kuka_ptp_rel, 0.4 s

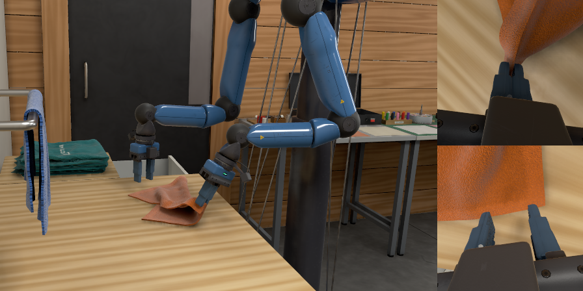R joints -10 2 93 1 -93 -110, 453 -145 861, 3 2 -100, 86 51 4, 44. L joints -11 -32 120 -5 -60 -53, 340 184 878, 47 -1 -88, -80 -43 -42, 4. Torso joints 787. Base. Camera 765 1516 1384, -32 -92 -23, -95 32 4

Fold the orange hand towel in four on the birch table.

R: PTP_REL {A1 -1.02, A2 3.89, A3 -10.21, A4 -0.58, A5 4.22, A6 0.14}
L: PTP_REL {A1 -0.04, A2 0.00, A3 0.00, A4 -0.03, A5 0.01, A6 0.05}
L: GRIP(0.0)
